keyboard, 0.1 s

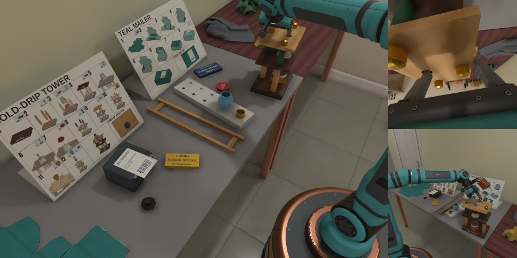R 321 575 1088, 29 79 55, -90 3 43, 89. Camera 821, 0 72 70, 100 0 0

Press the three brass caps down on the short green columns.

> a1 r3
